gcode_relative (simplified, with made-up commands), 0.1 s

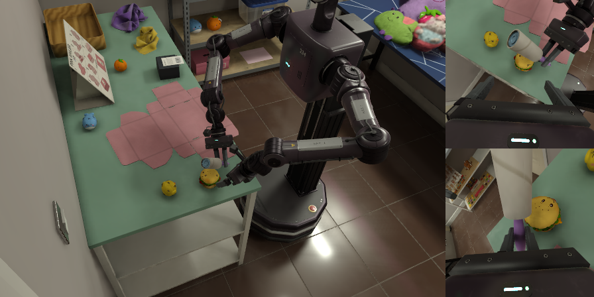R 489 113 848, 13 69 -72, 73 -55 -40, 21. L 520 240 945, 24 -52 -82, -91 -42 0, 110. Base. Camera 917 955 2015, -30 -59 -75, -91 41 4

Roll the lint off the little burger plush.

T1 G91 G1 X-5.7 Y5.9 Z-6.3 A1.3 B8.0 C-3.2 S0.3
